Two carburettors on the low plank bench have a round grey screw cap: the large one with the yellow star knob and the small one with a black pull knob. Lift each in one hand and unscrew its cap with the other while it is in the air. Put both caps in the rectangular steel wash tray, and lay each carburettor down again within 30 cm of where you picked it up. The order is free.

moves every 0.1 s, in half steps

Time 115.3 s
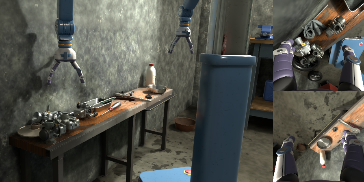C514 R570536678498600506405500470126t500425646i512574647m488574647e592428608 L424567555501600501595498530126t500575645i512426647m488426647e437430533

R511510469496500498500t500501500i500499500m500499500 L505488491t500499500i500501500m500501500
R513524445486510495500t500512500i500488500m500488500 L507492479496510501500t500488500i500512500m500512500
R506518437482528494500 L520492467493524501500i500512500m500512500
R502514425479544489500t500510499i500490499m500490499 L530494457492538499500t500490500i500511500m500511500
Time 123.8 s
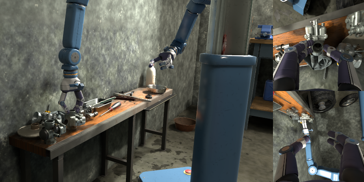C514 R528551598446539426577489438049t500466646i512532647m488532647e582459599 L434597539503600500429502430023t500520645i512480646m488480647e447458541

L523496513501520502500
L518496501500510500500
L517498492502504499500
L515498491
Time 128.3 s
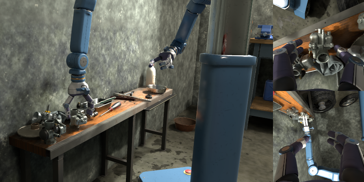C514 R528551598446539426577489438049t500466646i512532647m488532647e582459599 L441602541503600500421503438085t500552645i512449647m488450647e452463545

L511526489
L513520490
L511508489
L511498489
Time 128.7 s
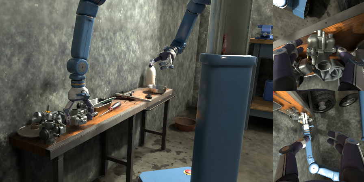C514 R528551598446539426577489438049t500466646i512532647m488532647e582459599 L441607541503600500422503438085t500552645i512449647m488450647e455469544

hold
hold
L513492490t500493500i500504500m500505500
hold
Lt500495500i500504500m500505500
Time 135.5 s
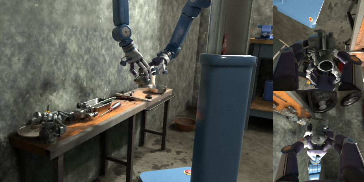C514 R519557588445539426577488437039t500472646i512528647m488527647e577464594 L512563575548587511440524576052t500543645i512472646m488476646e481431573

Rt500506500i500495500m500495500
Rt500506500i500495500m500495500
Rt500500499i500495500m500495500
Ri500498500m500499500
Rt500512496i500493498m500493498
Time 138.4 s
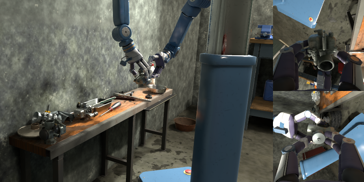C514 R519557588447540425527592530034t500474645i512525647m488525647e577464594 L512563575548587510440524576052t500543645i512472646m488476646e481431573

R503492490
hold
hold
R508488497
R516482508
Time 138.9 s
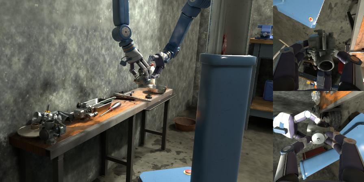C514 R519557589447540425527592530038t500472645i512527647m488527647e577464594 L512563575548587511440524576052t500543645i512472646m488476646e481431573

R517480512t500499501
R511484501i500501500
hold
hold
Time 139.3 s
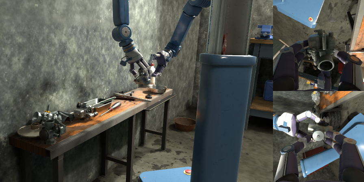C514 R521555591447540425527592530039t500471646i512528647m488527647e578462595 L512563575548587511440524576052t500543645i512472646m488476646e481431573

hold
hold
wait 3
Rt500506500i500495500m500495500
hold
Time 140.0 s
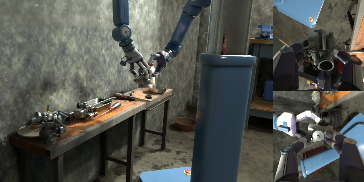C514 R521555591447540425527592530038t500472646i512527647m488527647e578463595 L512563575548587511440524576052t500543645i512472646m488476646e481431573

Rt500506500i500495500m500495500
Rt500503499
Rt500510497i500493498m500493498
Rt500501500i500498500m500499500
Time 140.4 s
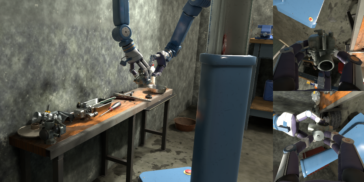C514 R521555591447540425527592530027t500478645i512522647m488522647e578463595 L512563575548587511440524576052t500543645i512472646m488476646e481431573

R502492486
R497496480t500496501
R494498479515490519500
R495496484538472552500
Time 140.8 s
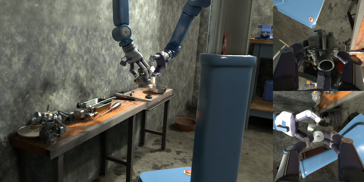C514 R520556590447540425522592534025t500478645i512521647m488521647e578463594 L512563574548587510440524576052t500543645i512472646m488476646e481431572

R499494486556458578500 L505496496
R502494486563454588500
R502494486565454586500t500499501
R500494487565452586500
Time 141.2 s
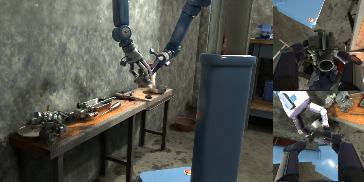C514 R520556589447541426468571562025t500479645i512521647m488521647e577462595 L512564574548587510440524576052t500543645i512472646m488476646e481432572

R500494487566452591500
R500494487564452589500
R500494487564452589500
R500494487564452589500
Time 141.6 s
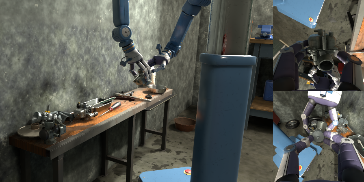C514 R520556589446541426418495557025t500479645i512521647m488521647e577461595 L512564574548587510440524576052t500543645i512472646m488476646e481432572

R500496487564452589500t500498501
R500494487564454589500
R500494487564454589500
R500494487566452591500
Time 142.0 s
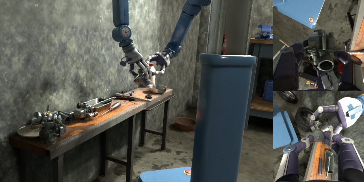C514 R520556589446541427431428511025t500479645i512521647m488521647e577461595 L511564574548587510440524576052t500543645i512472646m488476646e481432572

R499494488564452589500t500498502
R497494487564452589500
R503492490551462572500t500497502
R508488497527480538500t500497501
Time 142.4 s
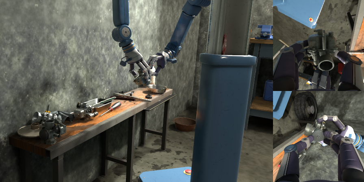C514 R520556590446541427486409460025t500479646i512521647m488521647e578462595 L511564574548587510440524576052t500543645i512472646m488476646e481432572

R510486500507494512500
hold
Rt500501499
hold
Rt500502499
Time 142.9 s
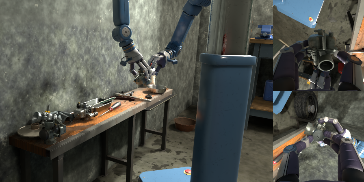C514 R521555591446540426492410457026t500478646i512521647m488521647e578462595 L512563575548587511440524576052t500543645i512472646m488476646e482431573

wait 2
R502490493
hold
R502492493
hold
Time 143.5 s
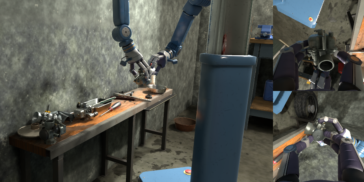C514 R521555591446540426492410457026t500478646i512521647m488521647e578462595 L512563575548587511440524576052t500543645i512472646m488476646e482431573

hold
R502490493475522464500
R502490493446542428500
R502492493434550412500
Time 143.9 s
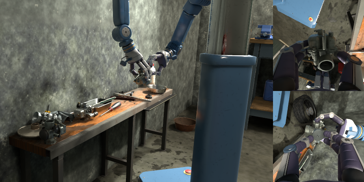C514 R521555591445540427456412484026t500478646i512521647m488521647e578461596 L512563575548587511440524576052t500543645i512472646m488476646e481431573

R503492490433550410500
R503492490434548409500
R501492492433550408500
R501492492434550409500
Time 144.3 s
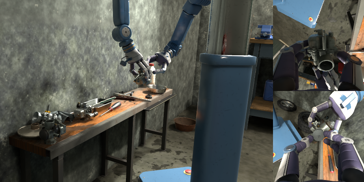C514 R521555591446542427416462540026t500478646i512521647m488521647e578461596 L512563575548587511440524576052t500543645i512472646m488476646e481431573

R502492493433550410500
R502492493432552409500
R503492490434550409500
R501490492436550411500
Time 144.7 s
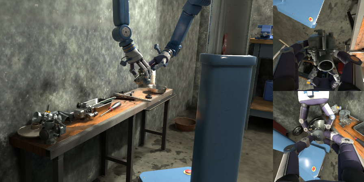C514 R521555591447541426438541567026t500478646i512521647m488521647e578461595 L512563575548587511440524576052t500543645i512472646m488476646e481431573

R503492490433552408500
R504492492433550410500
R504492492433550410500
R504490492434550409500
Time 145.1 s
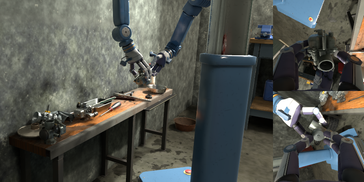C514 R521555591447540425506589544026t500478646i512521647m488521647e578462595 L512563575548587511440524576052t500543645i512472646m488476646e481431573

R503490490433550408500
R503492490434550409500
R503492490433552408500
R503490490433552408500
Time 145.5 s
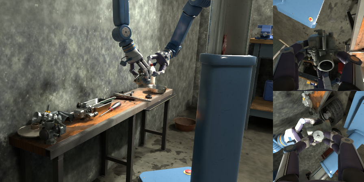C514 R521555591447540425569571489026t500478646i512521647m488521647e578462595 L512563575548587511440524576052t500543645i512472646m488476646e481431573

R503490490432552409500
R503492490434550412500
R504492492434550409500
R504492492433550408500
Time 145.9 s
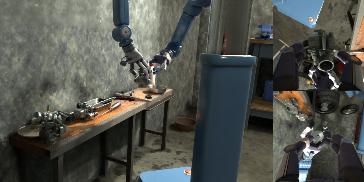C514 R521555591446540426581501441026t500478646i512521647m488521647e579462595 L512563575548587511440524576052t500543645i512472646m488476646e481431573

R501490492432552406500
R501492492433550410500
R501492492438546417500
R499496486461530447500
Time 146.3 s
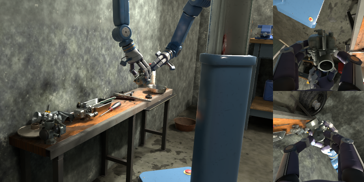C514 R521555591445540426538433436026t500478646i512521647m488521647e579462595 L512563575548587511440524576052t500543645i512472646m488476646e481431573

R494496479489510486500
R494496479524482534500
R498496484551462569500
R499494486563452588500
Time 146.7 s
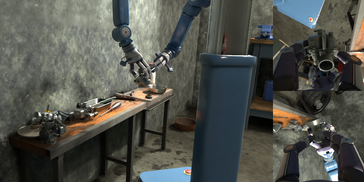C514 R520556590445540426562460433026t500478645i512522647m488521647e578463595 L512564574548587510440524576052t500543645i512472646m488476646e481431572

R501494484568450594500
R502492486569448596500
R500492487568448594500
R500494487569448596500
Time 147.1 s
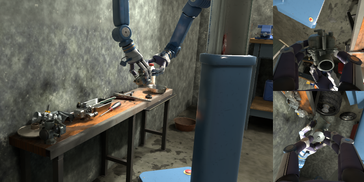C514 R520556590447539425583539461026t500478645i512522647m488521646e578464594 L512564574548587510440524576052t500543645i512472646m488476646e481432573

R502492486568450594500t500499501
R502492486569450596500
R500492487568450594500
R500494487568450594500t500501500i500499500
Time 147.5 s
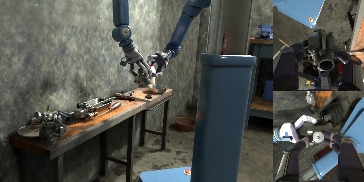C514 R520556590447540425542589518027t500477646i512521647m488521647e578463594 L512564574548587510440524576052t500543645i512472647m488476646e481432573

R500494487567450592500m500499500
R502494486568448594500
R502492486568450591500
R500492487571450594500t500502499
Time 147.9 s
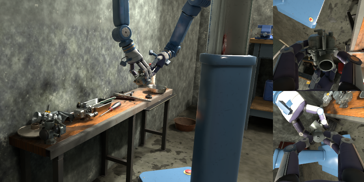C514 R520556590447541426480579558027t500477646i512521647m488522647e577462594 L512564574548587510440524576052t500543645i512472647m488476646e481432573

R500494487569448596500
R500494487567450592500
R500494487569448596500t500502500
R500494487569448596500
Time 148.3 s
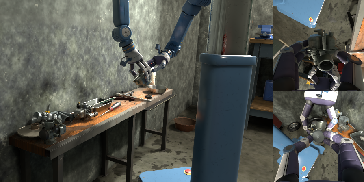C514 R520556590447541426423512563027t500477645i512521647m488522647e577462595 L512564574548587510440524576052t500543645i512472647m488476646e481432572

R500494487568450594500m500498500
R500494487569450596500
R499494488569450596500t500503500
R499494488568450594500
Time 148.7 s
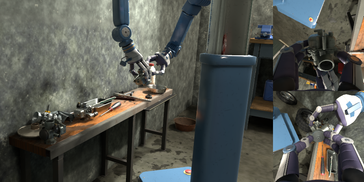C514 R520556590446541427429431514027t500478645i512521647m488522647e577461595 L511564574548587510440524576052t500543645i512472647m488476646e481432572

R499494488569448596500
R499494488568450594500m500497499
R501494489564454589500
R505490494542468561500i500499499
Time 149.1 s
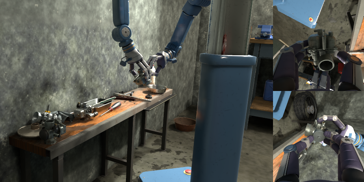C514 R520556590445540427486409460026t500479645i512522647m488521647e578462595 L511564574548587510440524576052t500543645i512472647m488476646e481431572

R510486500
R510486500t500501500
R505488496501500502500m500500499
Rt500499500m500501500
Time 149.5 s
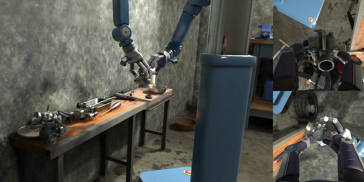C514 R521555591445540426491410457023t500480645i512520646m488519646e578461595 L512563575548587511440524576052t500543645i512472647m488476646e481431573

Rt500498500
R504492492496504495500i500501501
R504492492473520465500
R502492493449538431500
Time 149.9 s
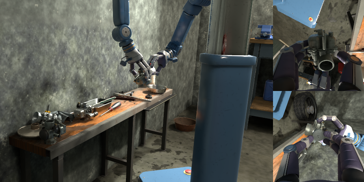C514 R521555591445540427472408471026t500478645i512521647m488520646e578461596 L512563575548587511440524576052t500543645i512472647m488476646e482431573

R502492493438548414500
R502490493436550411500
R501490492432550409500
R503492490432550409500
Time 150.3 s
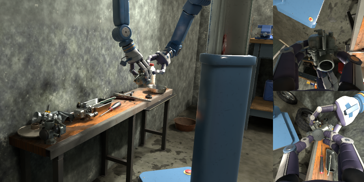C514 R521555591446541426421445528026t500478645i512521647m488520646e578461596 L512563575548587511440524576052t500543645i512472647m488476646e482431573

R503492490434550409500
R502492493436550411500
R501492492432552409500
R503492490432552409500
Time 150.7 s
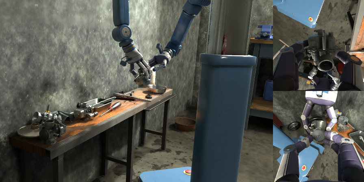C514 R521555591446541426427521565026t500478645i512521647m488520646e578461595 L512563575548587511440524576052t500543645i512472647m488476646e481431573

R504492492434550409500
R502492493433550408500
R501492492433552408500
R503490490434550409500
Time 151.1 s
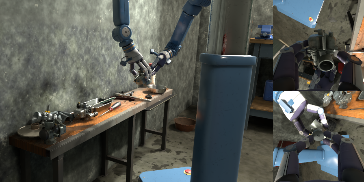C514 R521555591447541426478578559026t500478645i512521647m488520646e578462595 L512563575548587511440524576052t500543645i512472647m488476646e481431573

R503490490432552409500
R504492492433550410500
R504492492433550408500
R503492490434550409500
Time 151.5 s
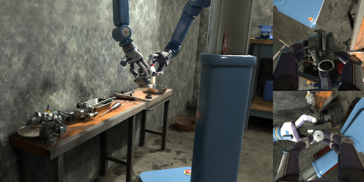C514 R521555592447540425556583504026t500478645i512521647m488520646e578463595 L512563575548587511440524576052t500543645i512472647m488476646e481431573

R503490490434552409500
R503490490433552408500
R504490492433550410500
R503492490432550409500
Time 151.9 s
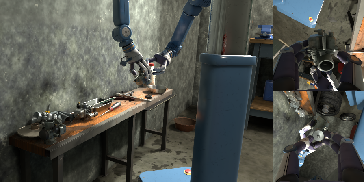C514 R521555591446540426584531456026t500478645i512521647m488520646e578462595 L512563575548587511440524576052t500543645i512472647m488476646e481431573

R503492490432550409500
R503492490433550408500
R504492492433552408500
R503492490439546415500
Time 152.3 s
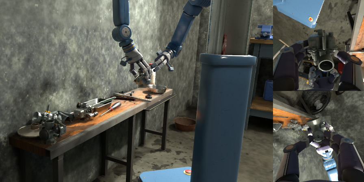C514 R521555591445540426550445433026t500478645i512521647m488520646e579462595 L512563575548587511440524576052t500543645i512472647m488476646e481431573

R497494487460530445500
R492498481489508486500
R492498481524484534500
R498494484550462570500m500501500
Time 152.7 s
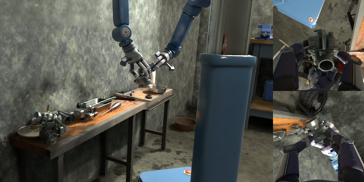C514 R520556590445539426549444433026t500478645i512522647m488520646e578463595 L512564574548587510440524576052t500543645i512472647m488476646e481431573

R501494484564452589500
R502494486568450594500i500499500m500501501
R502492486568450594500i500498499
R500492487569448596500
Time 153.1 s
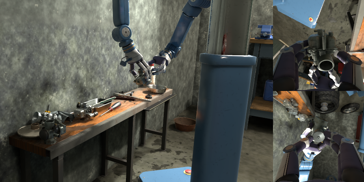C514 R520556590446539426583509445027t500477645i512522647m488521647e578463594 L512564574548587510440524576052t500543645i512472647m488476646e481432572

R500492487569448596500
R500492487568450594500t500501500
R502492486568450594500
R502492486569450596500t500502500m500499500
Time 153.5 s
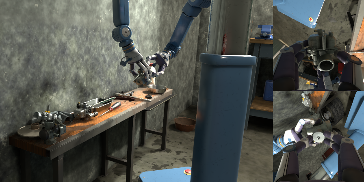C514 R520556590447540425563577496028t500477645i512521646m488522647e578463594 L512564574548587510440524576052t500543645i512472647m488476646e481432572

R500492487568450594500
R500492487568450594500t500503500
R502494486568448594500i500498500
R503494488568448594500m500498499
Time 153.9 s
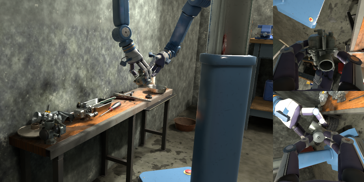C514 R520556590447541425488583554028t500477646i512521646m488522647e577463594 L512564574548587510440524576052t500543645i512472647m488476646e481432573

R500494487568450594500t500503500
R500494487569450596500i500499500
R500494487568450594500t500504500
R500494487568450594500
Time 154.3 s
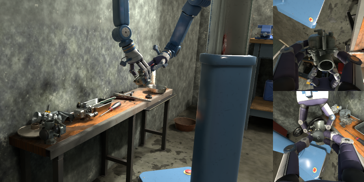C514 R520556590447541426427523565027t500477646i512521647m488522647e577462595 L512564574548587510440524576052t500543645i512472646m488476646e481432572

R500494487569450596500i500499500
R500494487570450593500t500504499
R500494487570450593500m500498500
R499494488568450594500
